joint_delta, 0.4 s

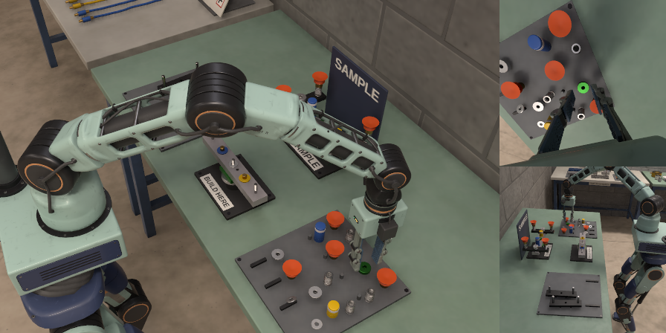R joints 38 55 16 73 -16 54 -103, 568 -291 912, 0 0 -100, 100 -9 0, 40. Torso joints 416. Base. Camera 32 -833 1935, 30 63 -72, 90 -43 0

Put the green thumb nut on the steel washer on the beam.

R497514498496498490503500
